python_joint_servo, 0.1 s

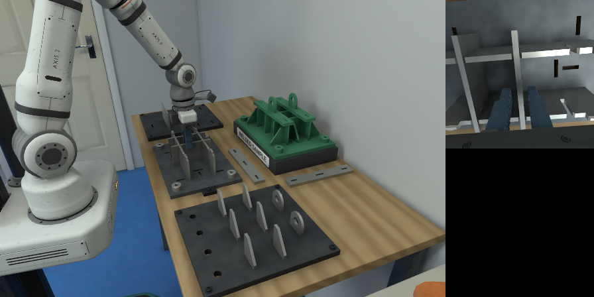R joints -28 16 129 0 35 20, 403 184 67, 0 0 -100, 14 -99 0, 20. Torso joints 484. Base. Camera 337 -709 527, 17 86 -48, 98 -22 -3
arm.servo_j([-0.493, 0.280, 2.256, 0.003, 0.604, 0.347])
arm.gripper.move(0.020)
torso.move(0.484)
base.move(0.000, 0.000, 0.000)

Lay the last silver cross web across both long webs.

arm.servo_j([-0.551, 0.241, 2.207, 0.002, 0.693, 0.293])
arm.gripper.move(0.023)
